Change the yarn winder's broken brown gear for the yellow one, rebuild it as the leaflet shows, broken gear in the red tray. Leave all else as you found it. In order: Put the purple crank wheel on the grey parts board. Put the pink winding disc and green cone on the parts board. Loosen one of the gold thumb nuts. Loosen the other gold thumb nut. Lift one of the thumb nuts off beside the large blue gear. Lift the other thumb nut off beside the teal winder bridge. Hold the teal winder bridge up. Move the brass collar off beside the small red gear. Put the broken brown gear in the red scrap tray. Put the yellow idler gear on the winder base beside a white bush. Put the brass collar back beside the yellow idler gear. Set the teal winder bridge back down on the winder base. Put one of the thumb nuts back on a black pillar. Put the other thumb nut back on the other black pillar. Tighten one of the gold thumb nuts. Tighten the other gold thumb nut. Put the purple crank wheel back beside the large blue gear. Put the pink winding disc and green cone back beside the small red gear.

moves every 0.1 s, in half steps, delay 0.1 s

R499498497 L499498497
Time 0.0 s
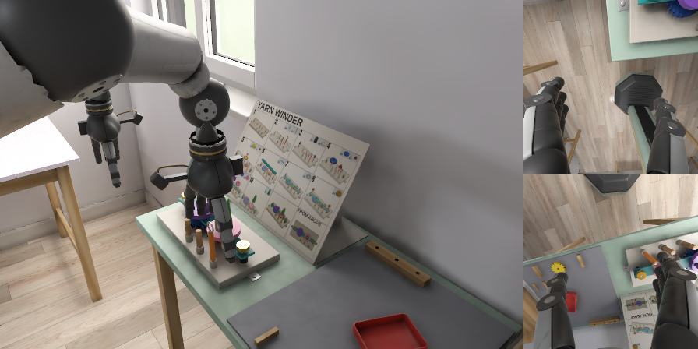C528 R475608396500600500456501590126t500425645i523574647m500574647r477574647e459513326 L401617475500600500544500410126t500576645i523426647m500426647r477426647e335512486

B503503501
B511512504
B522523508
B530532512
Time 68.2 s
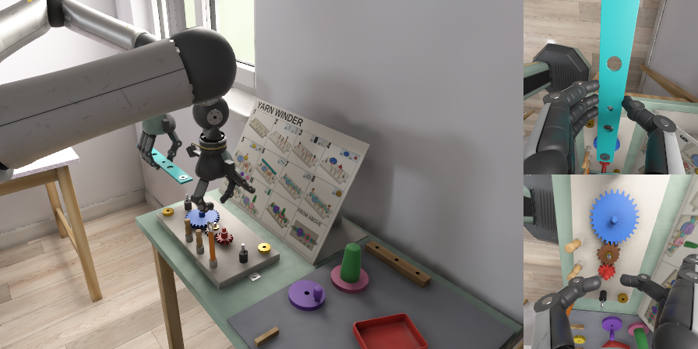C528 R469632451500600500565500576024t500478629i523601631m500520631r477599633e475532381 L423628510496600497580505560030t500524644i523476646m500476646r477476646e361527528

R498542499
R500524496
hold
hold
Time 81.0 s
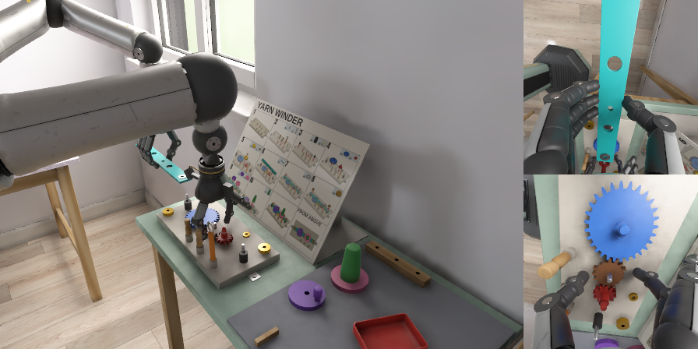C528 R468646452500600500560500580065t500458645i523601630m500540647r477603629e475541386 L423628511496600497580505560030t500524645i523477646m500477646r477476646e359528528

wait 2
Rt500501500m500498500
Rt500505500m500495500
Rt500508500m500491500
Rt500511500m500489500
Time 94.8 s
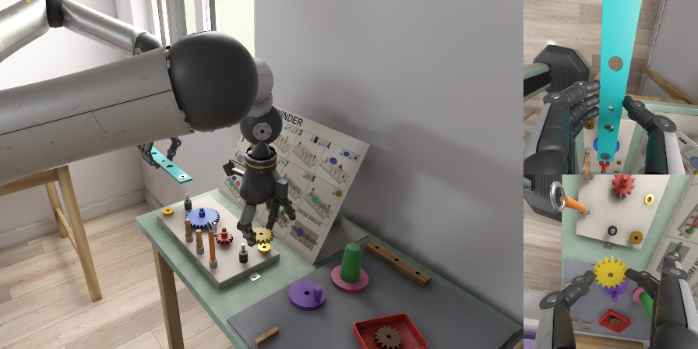C528 R495624420500600500558500581043t500468645i523584643m500529646r477585643e482529349 L423628511496600497580505560030t500525645i523478646m500477646r477477646e359528528

R454498594e481490598
R443496585503502499500e478490584
R427498574
R419502563500502500500
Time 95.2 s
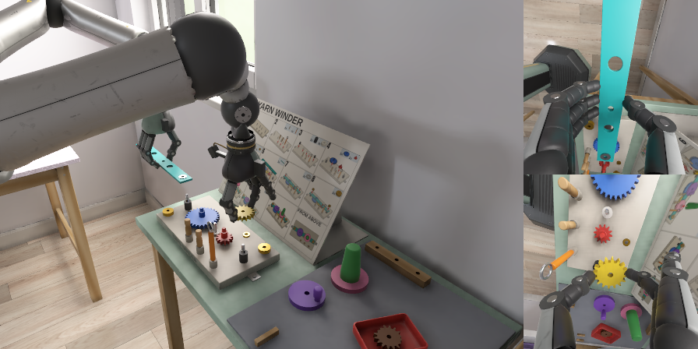C528 R484625440500600500559500581043t500468645i523584643m500529646r477585643e478526369 L423628511496600497580505560030t500525645i523478646m500477646r477477646e359528528

R418508554500502500500
R438534538502502501500
R460558519
R483558506 Li500512496
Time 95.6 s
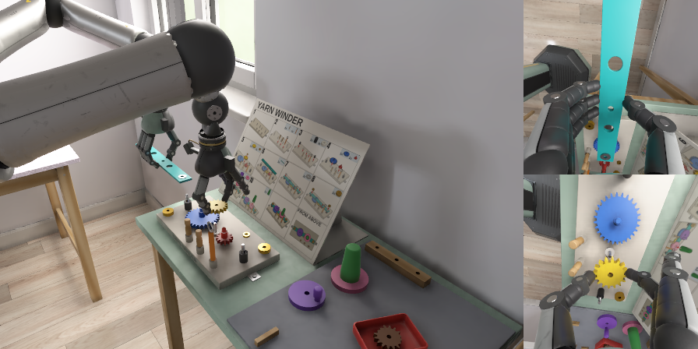C528 R469630451500600500560500580043t500468645i523584643m500529646r477585643e475530381 L423628511496600497580505560030t500525645i523478646m500477646r477477646e359528528

R498540499e496518516
R500520496e496506511
R499502497e498504506
Re502508501
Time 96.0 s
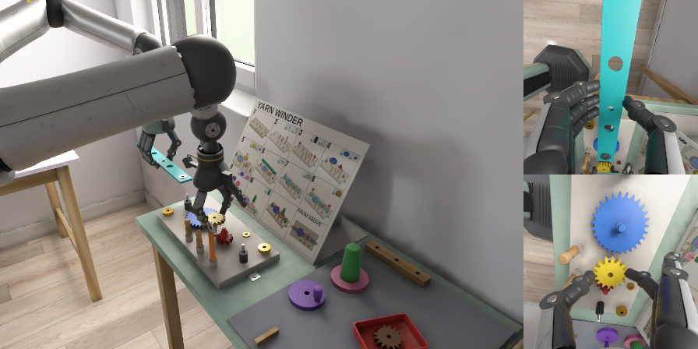C528 R468638452500600500560500580043t500468645i523584643m500529646r477585643e474535384 L423628511496600497580505560030t500525645i523478646m500477646r477477646e359528528

hold
hold
L499498497
hold
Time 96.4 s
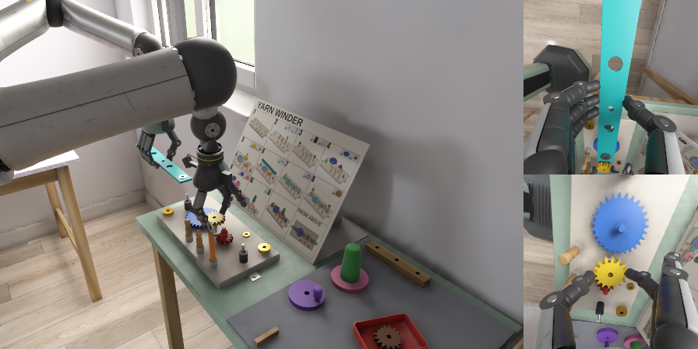C528 R468638452500600500560500580043t500468645i523584643m500529646r477585643e475536384 L423628511496600497580505560030t500525645i523478646m500477646r477477646e359527528

R500498496
R501498496
hold
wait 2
R499502497
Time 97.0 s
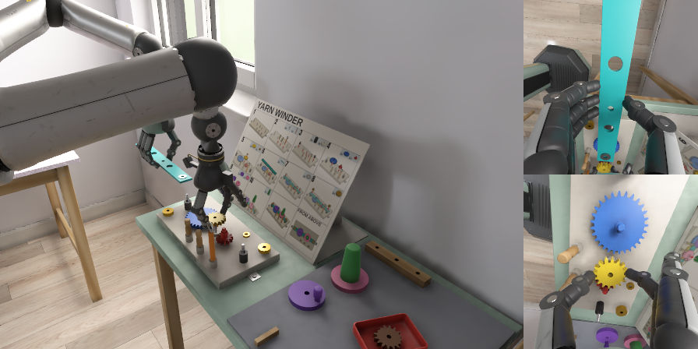C528 R468638451500600501560500580043t500468645i523584643m500529646r477585643e475536384 L423628511496600497580505560030t500525645i523478646m500477646r477477646e359527528

R497506497
R497508497
R499508497
R499508497
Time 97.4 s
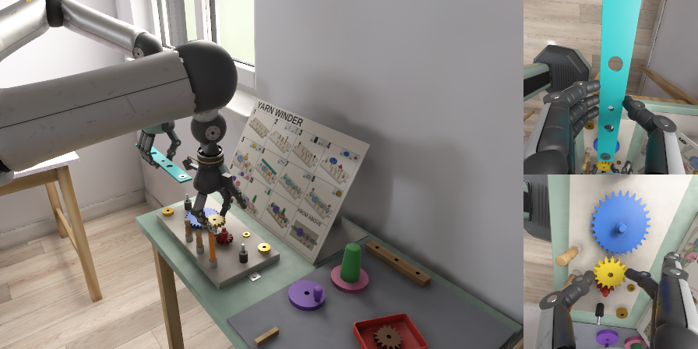C528 R468639451500600500560500580043t500468645i523584643m500529646r477585643e475537384 L423628511496600497580505560030t500525645i523478646m500477646r477477646e359527528

R499508497
R499508497
R499508497
R499508497
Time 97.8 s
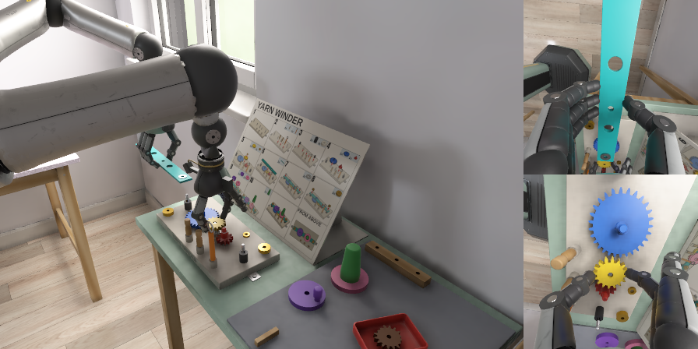C528 R468642451500600500560500580043t500468645i523584643m500529646r477585643e475538384 L423628511496600497580505560030t500525645i523478646m500477646r477477646e359527528

R499508497
R499508497
R499508497
R499508497
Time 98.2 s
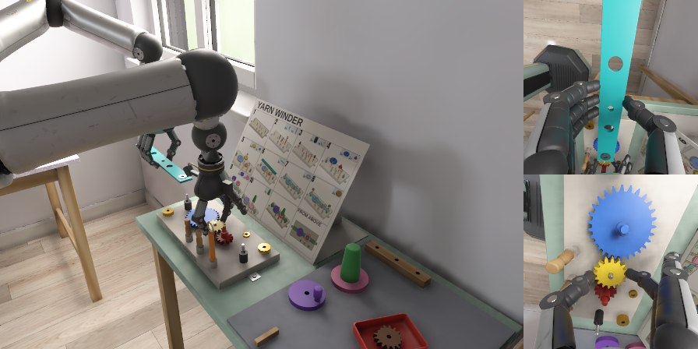C528 R468644451500600500560500580043t500468645i523584643m500529646r477585643e475539385 L423628511496600497580505560030t500525645i523478646m500477646r477477646e359527528

R500508496
R500508496
R501508498
R499506497
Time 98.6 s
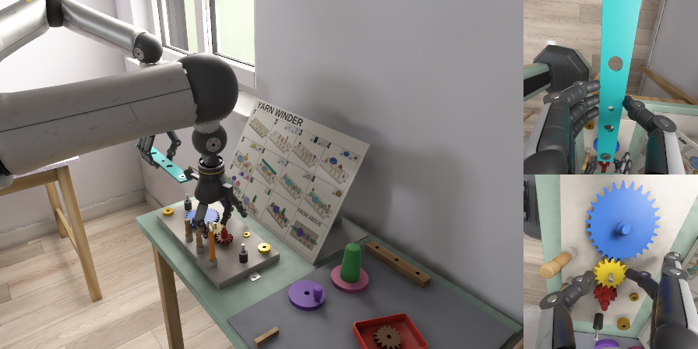C528 R468646451500600501560500580043t500468645i523584643m500529646r477585643e475541385 L423628511496600497580505560030t500525645i523478646m500477646r477477646e359527528

R499498497
hold
hold
hold
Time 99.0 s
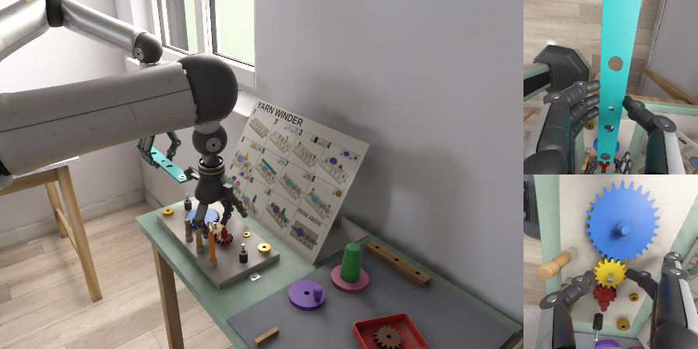C528 R468646451500600500560500580043t500468645i523584643m500529646r477585643e475541385 L423628511496600497580505560030t500525645i523478646m500477646r477477646e359527528

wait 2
R499498497t500509498i500504497m500487497
Rt500503499i500502499m500495499
R499496497t500499500i500501500m500501500
hold
R500492496t500499500
R500490496m500501500
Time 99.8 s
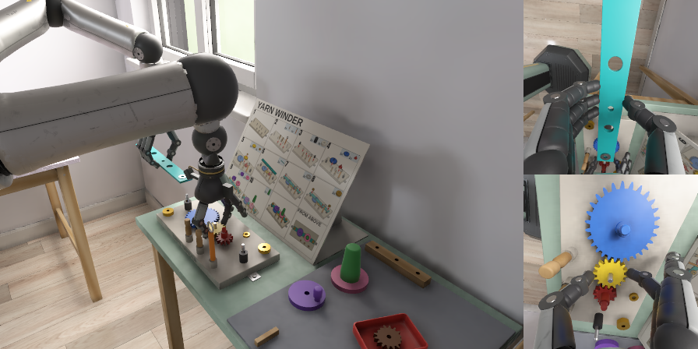C528 R468646451500600500560500580046t500467645i523584643m500531646r477585643e475541385 L423628511496600497580505560030t500525645i523478646m500477646r477477646e359527528

R499486497t500497500i500503498m500503500r500503498
R499484497t500495500i500507495m500506500r500507495
R499476497i500511493r500512492
R499466497t500497500i500511492r500511492 Lt500474489i500511497
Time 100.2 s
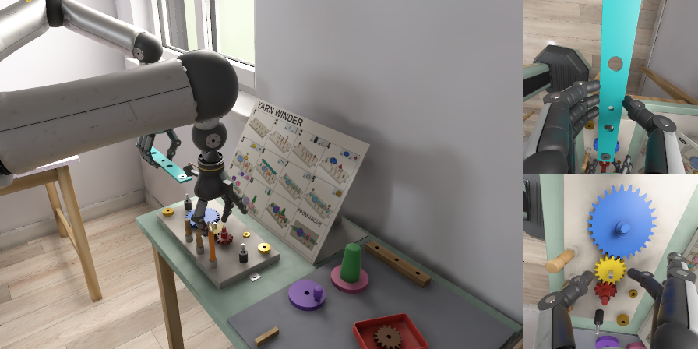C528 R468643451500600501560500580051t500464645i523587641m500533646r477587641e475540384 L423628511496600497580505560030t500525645i523478646m500477646r477477646e359527528

R503454499i500511492r500510492
R504452500i500508493r500504496
R508460501
R512474498i500503497r500504497
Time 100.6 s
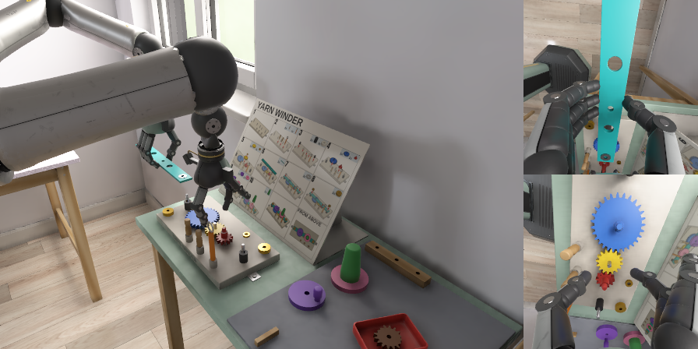C528 R469634452500600501560499580057t500462645i523599632m500537646r477596635e475535383 L423628511496600497580505560030t500525645i523477646m500477646r477477646e359527528

R509486499
hold
Rr500504496
Rr500504496
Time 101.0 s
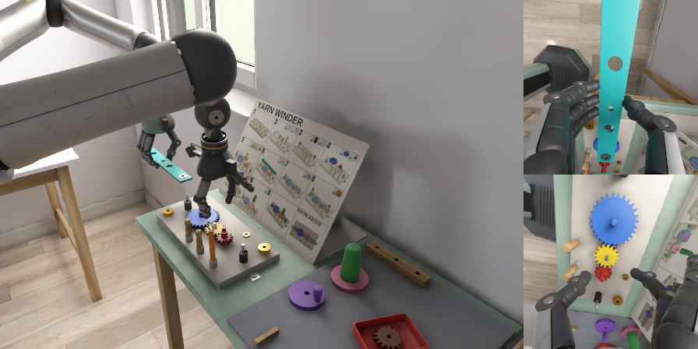C528 R470631452500600501560500580057t500462645i523602629m500537646r477599633e475533382 L423628511496600497580505560030t500525645i523477646m500477646r477477646e359527528

hold
Rt500494502m500506502
R499498497t500482503m500518503
Rt500474503m500529502
Rt500471500m500530499
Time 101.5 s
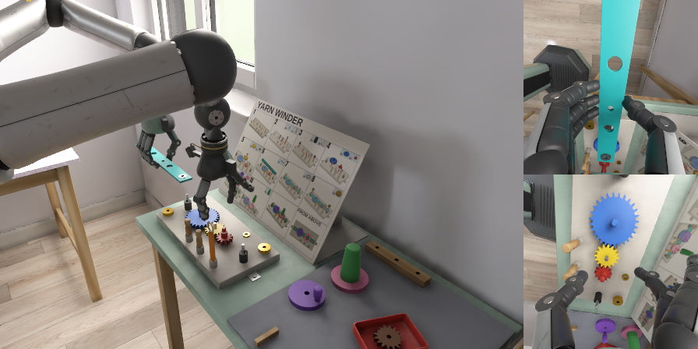C528 R470631452500600500560500580078t500452647i523602629m500548649r477599633e475533383 L423628511496600497580505560030t500525645i523477646m500477646r477477646e359527528

Rt500480498m500520497
Rt500486497
hold
Rt500495498
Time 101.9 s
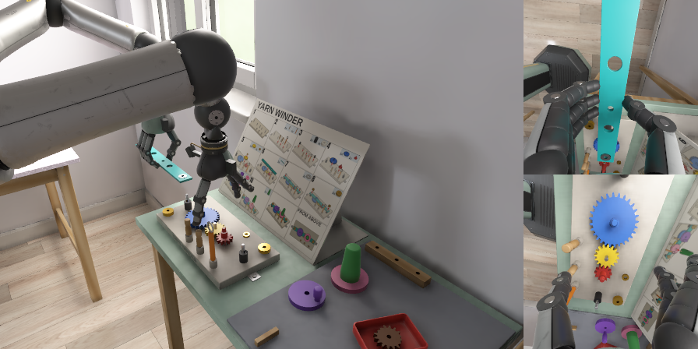C528 R470631452500600501560500580126t500428646i523602629m500573647r477599633e475533383 L423628511496600497580505560030t500525645i523477646m500477646r477477646e359527528

Rt500500499m500498500
R501498496500496500500t500504499m500495500
R506498496500488500500t500507499m500492500
R510500496500482500500t500509500m500490500
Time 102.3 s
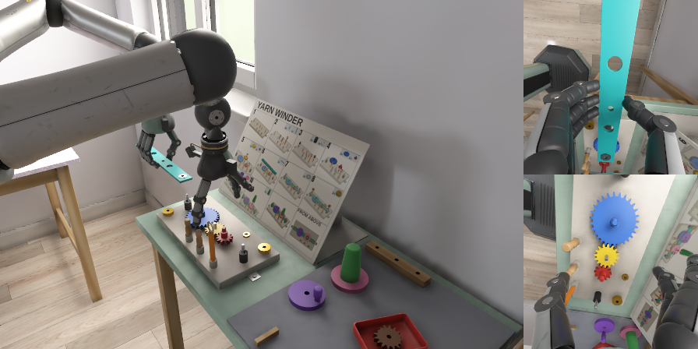C528 R471631452500600500558500581123t500428645i523602629m500569647r477599633e475533383 L423628511496600497580505560030t500525645i523477646m500477646r477477646e359527528

R512500496500478500500t500510500m500490500e495492507
R513498494500474500500t500509500m500490500e496490505
R515498495501472498500t500507500m500489500e497492503
R515500495501470498500t500506500m500489500
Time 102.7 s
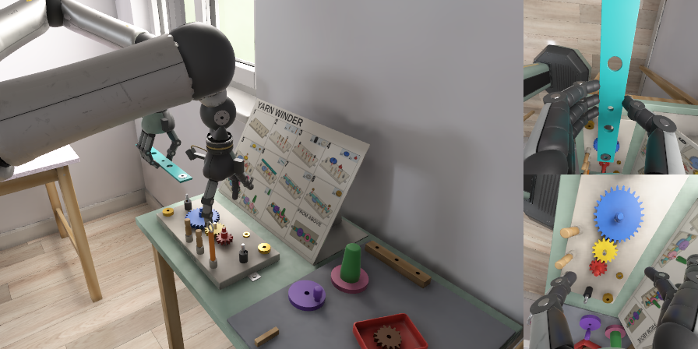C528 R474631451500600500543500591100t500439645i523602629m500557647r477599633e474531383 L423628511496600497580505560030t500525645i523477646m500477646r477477646e359527528

R515498495500470500500t500506500m500489500
R516498493500472500500t500507499m500489495
R517500496500470500500t500508499m500489490
R517498496500470500500t500508500m500489487
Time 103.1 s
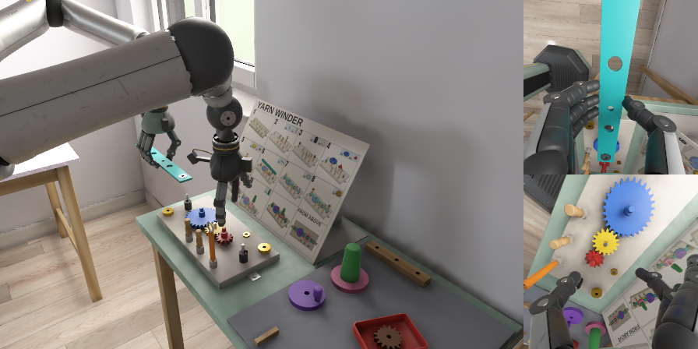C528 R477631451500600500521500598078t500446645i523602629m500542644r477599633e474529383 L423628511496600497580505560030t500525645i523477646m500477646r477477646e359527528

R515498495500470500500t500509497m500490488
R515500495503472499500t500509494m500490493
R513500494503472499500t500509491m500490497
R513502494500472500500t500509488m500494499
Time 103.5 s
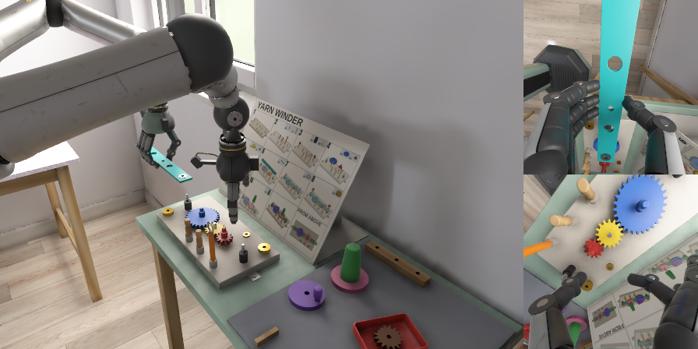C528 R481631451500600500498500600054t500457642i523602629m500529631r477599633e474528382 L423628511496600497580505560030t500525645i523477646m500477646r477477646e359527528

R513502494500472500500t500510489m500495500e494494510
R510504496500470500500t500510492m500496500e492490510
R510504496500470500500t500508496e494498509
R513510494500472500500t500507499
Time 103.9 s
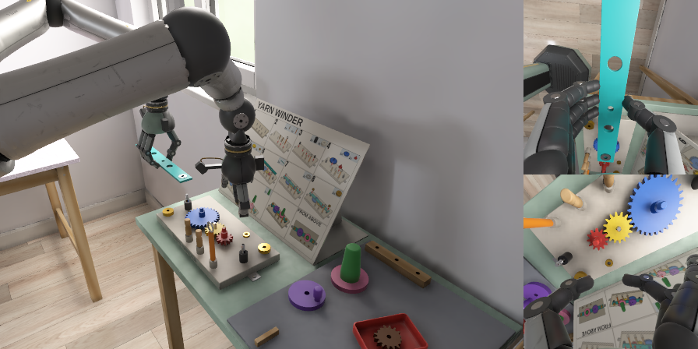C528 R484632450500600500476500597035t500469629i523602629m500522631r477599633e473526383 L423628511496600497580505560030t500525645i523477646m500477646r477477646e359527528

R515520495500478500500t500506501
R510536496500488500500t500504500m500498499
R506548496t500505499i500497502m500495498r500502498
R503544497t500501500i500501500m500501500r500504496
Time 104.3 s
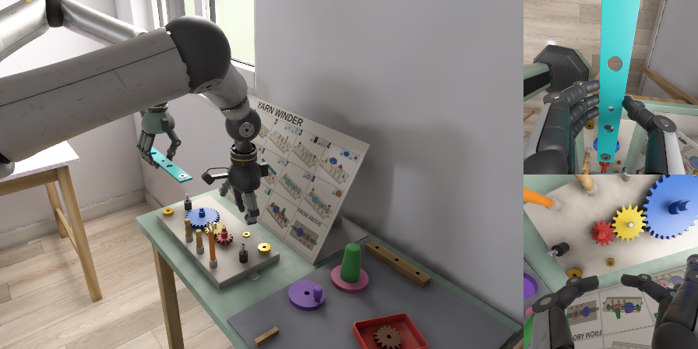C528 R487639450500600500463500593027t500475629i523602629m500521630r477599633e473529385 L423628511496600497580505560030t500525645i523477646m500477646r477477646e359527528

R499530497t500501501m500502501r500502498
R499514497503500499500t500500501
hold
Rr500502498
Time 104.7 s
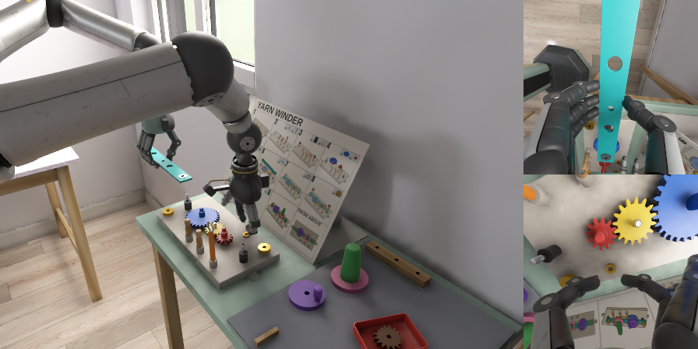C528 R487645450500600500463500593027t500476629i523603629m500521631r477597634e473534386 L423628511496600497580505560030t500525645i523477646m500477646r477477646e359527528

hold
R499500497
R498516499r500504497
R497532501e499536513
R498536499r500505496e500540511
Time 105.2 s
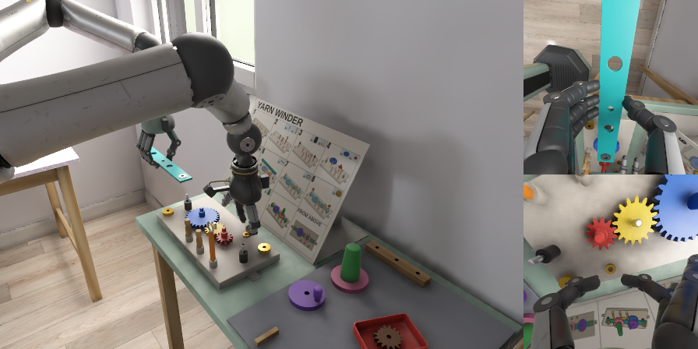C528 R487646450500600500463500593027t500476629i523603629m500521631r477595635e474535386 L423628511496600497580505560030t500525645i523477646m500477646r477477646e359527528

R501528498r500504496e498528510
R499516497r500504496e500520504
Re498508506
Rr500502498
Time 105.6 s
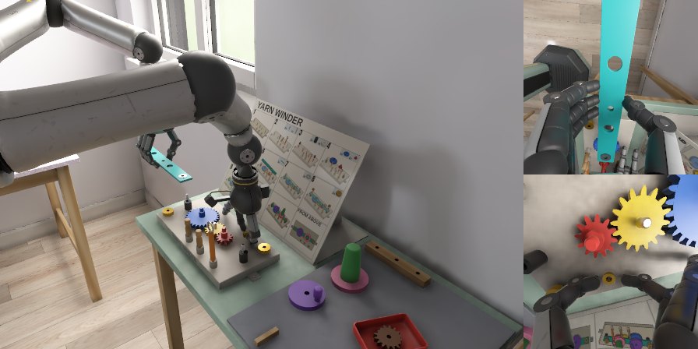C528 R487652450500600500463500593027t500477629i523603629m500521631r477599633e474541387 L423628511496600497580505560030t500525645i523477646m500477646r477477646e359527528

hold
Rt500501500m500498500r500504496
Rt500505500m500495500
R500500496
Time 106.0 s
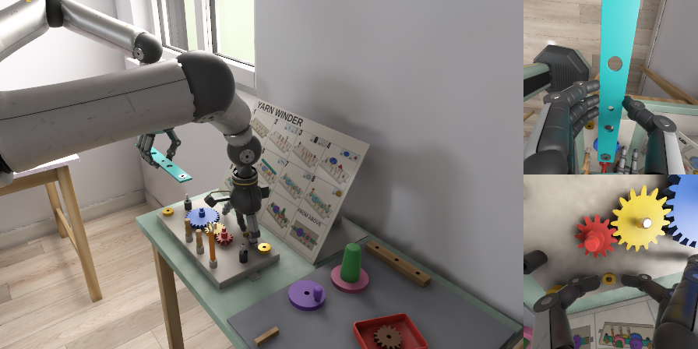C528 R487652450500600500463500593026t500477629i523603629m500521630r477598633e474541387 L423628511496600497580505560030t500525645i523477646m500477646r477477646e359527528

Rm500495500
Rt500503500m500495500
Rm500495500
Rt500503500m500495500
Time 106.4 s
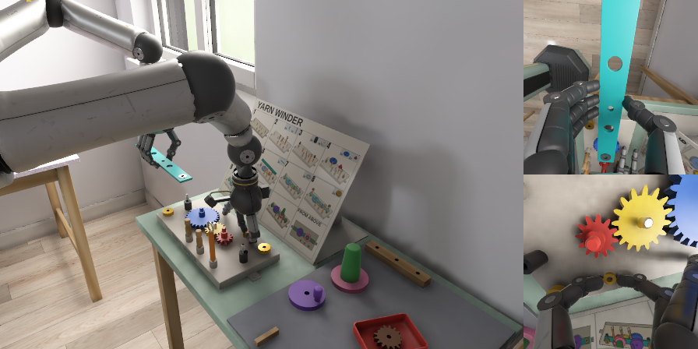C528 R487652450500600500463500593015t500482628i523603629m500514630r477598633e474541387 L423628511496600497580505560030t500525645i523477646m500477646r477477646e359527528

Rt500503500m500495500
Rt500500499i500499501m500499499
Rt500502498i500497503m500496497r500503498
R499500497i500495504r500501499
Rt500503499m500495498r500499500
Ri500496503r500498502
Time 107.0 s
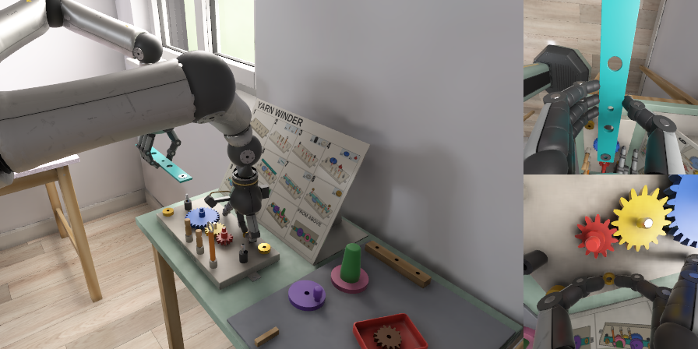C528 R487652450500600500463500593011t500482628i523601631m500512630r477599632e474541387 L423628511496600497580505560030t500525645i523477646m500477646r477477646e359527528

Ri500494505r500495504
Ri500494505r500494504
Rt500504499i500494505m500495498r500497502
Ri500496503m500494498r500497502
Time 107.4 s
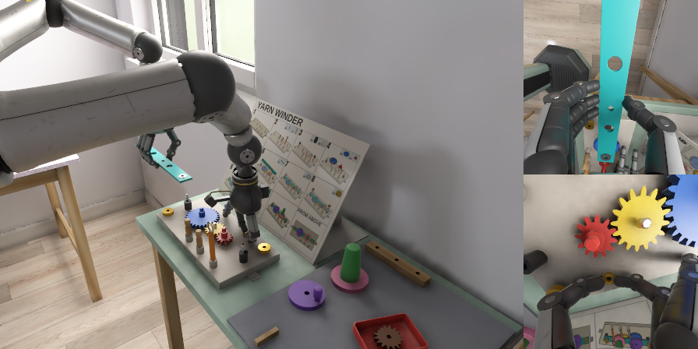C528 R487652450500600501463499593011t500483628i523598633m500511630r477594636e474541387 L423628511496600497580505560030t500525645i523477646m500477646r477477646e359527528

R499498497500500500500t500505498m500493497r500494503
R499492497t500505498i500496503m500492496r500493504
R500484496498500499500t500506497i500496503m500490495r500493504 Li500512497m500513496r500512497
R500480496t500507497i500497502r500495503
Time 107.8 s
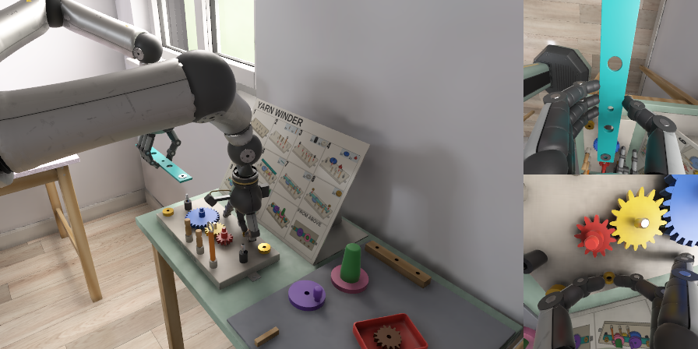C528 R487651451499600501463499593010t500483629i523594637m500511630r477588640e474540386 L423628511496600497580505560030t500525645i523477646m500477646r477477646e359527528

R497474497i500498501r500494503
R499464497m500489494r500494503
R499454497
R490450498500506500500
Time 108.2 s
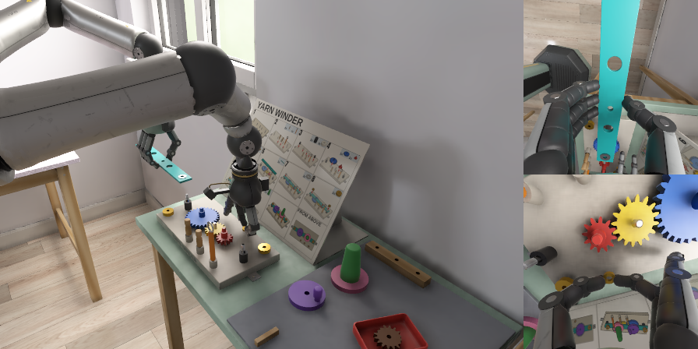C528 R487646450500600500463500593010t500483629i523586642m500511631r477581643e474537385 L423628511496600497580505560030t500524645i523477646m500477646r477477646e359527528

R481452499500514500500
R482468497500522500500
R486484499500530500500i500504498r500498501
R486494499500534500500e498502506
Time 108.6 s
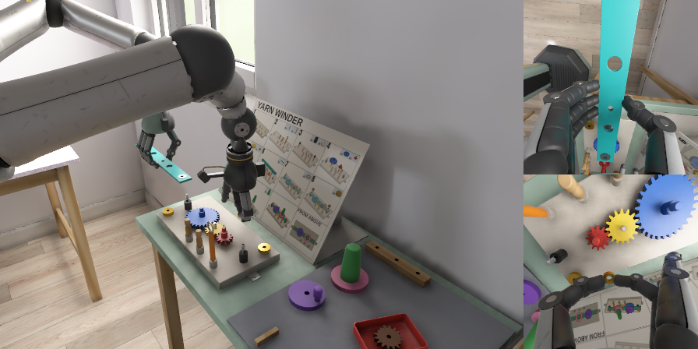C528 R484636450500600501472500596010t500483629i523585643m500511631r477579644e474532383 L423628511496600497580505560030t500524645i523477646m500477646r477476646e359527528

R481496499499536502500
R479496498499536502500
R479498498500536500500
R478498500500534500500
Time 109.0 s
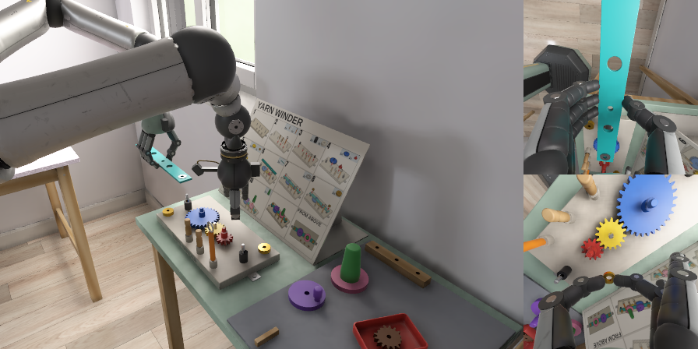C528 R481636451500600500499500600010t500483629i523588640m500511631r477578645e475532383 L423628511496600497580505560030t500524645i523477646m500477646r477476646e359527528

R479498498500534500500
R478498500500536500500
R479498498500536500500
R478498500500534500500
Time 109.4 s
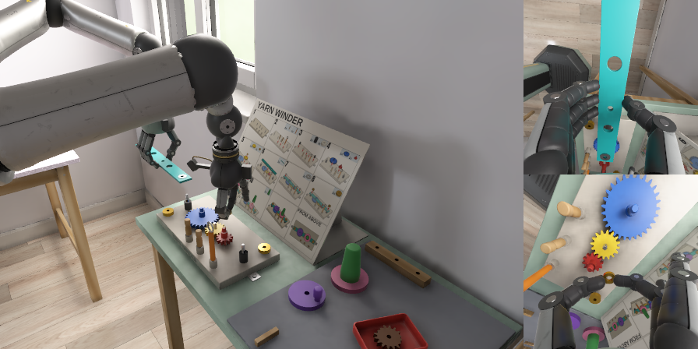C528 R476636451500600500526500597010t500483629i523589640m500511631r477578645e475535383 L423628511496600497580505560030t500524645i523477646m500477646r477476646e359527528

R479500498500534500500
R477500497500536500500e497506507
R479502498500536500500
R483504500500530500500
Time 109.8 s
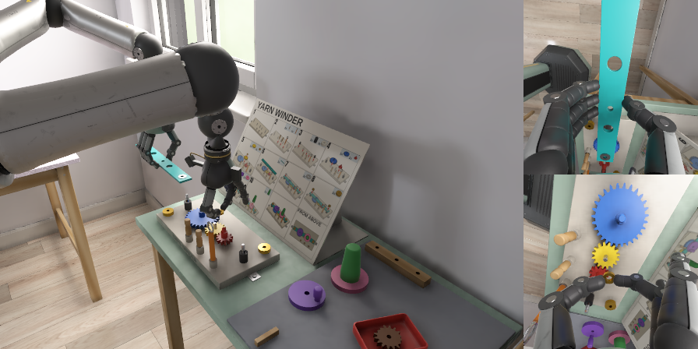C528 R471636451500600500551500586010t500483629i523589640m500511631r477578645e475537383 L423628511496600497580505560030t500524645i523477646m500477646r477476646e359528528

R486512499500524500500
R490522498500512500500
R494530498
R499518497
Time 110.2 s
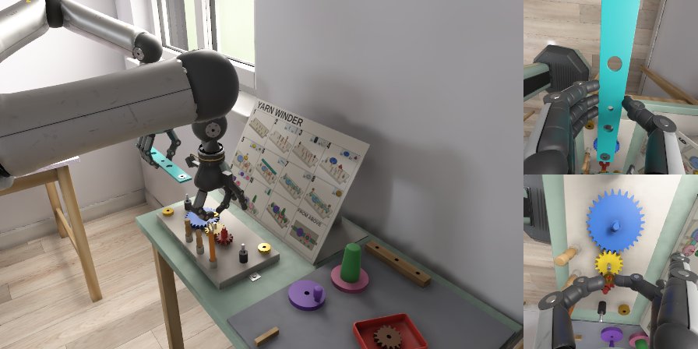C528 R468639452500600500565500576010t500483629i523589640m500511631r477578645e475540384 L423628511496600497580505560030t500524645i523477646m500477646r477476646e359528528

R499506497502500501500
hold
hold
R499498497500500500500
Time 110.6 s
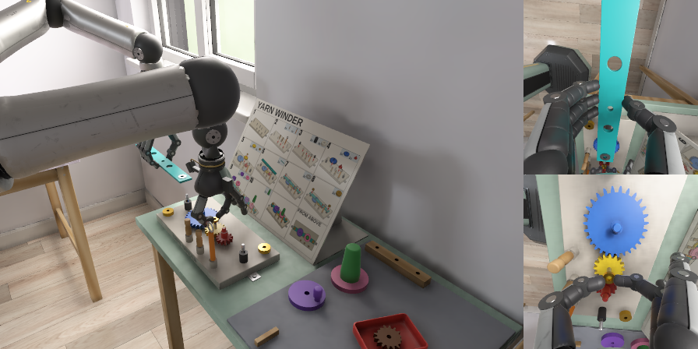C528 R468642452500600500566500575010t500483629i523589640m500511631r477578645e476542384 L423628511496600497580505560030t500524645i523477646m500477646r477476646e359528528

hold
R500502496
R500504496
R500504496
R499506497
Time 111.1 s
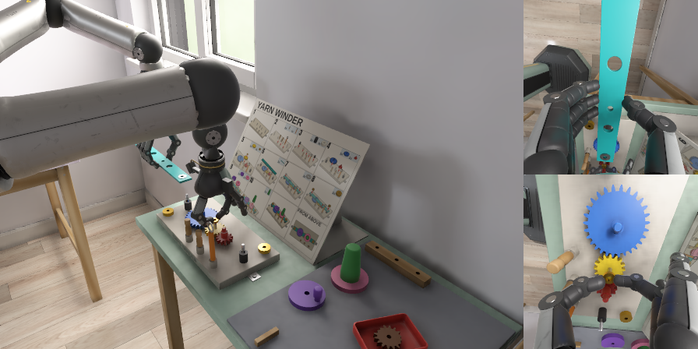C528 R468642452500600500566500575010t500483629i523589640m500511631r477578645e476542384 L423628511496600497580505560030t500524645i523477646m500477646r477476646e359528528

R499508497
R499508497
R499508497
R499508497
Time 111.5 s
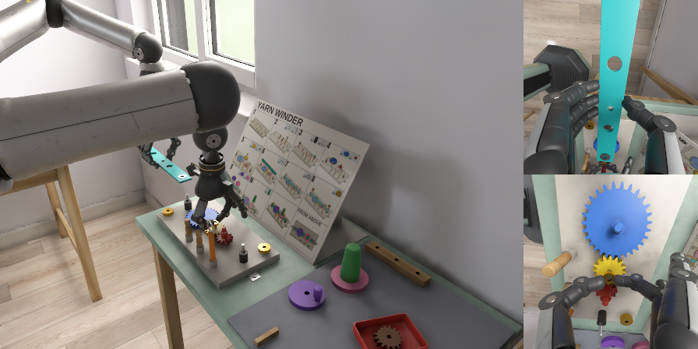C528 R468644452500600500566500575010t500483629i523589640m500511631r477578645e476543384 L423628511496600497580505560030t500524645i523477646m500477646r477476646e359528528

R499508497
R499508497
R499508497
R499508497
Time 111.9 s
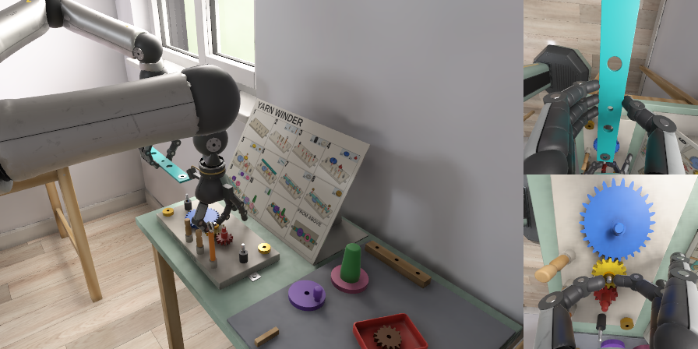C528 R468646452500600500566500576010t500483629i523589640m500511631r477578645e475545384 L423628511496600497580505560030t500524645i523477646m500477646r477476646e359528528

R499508497
R499498497
hold
hold
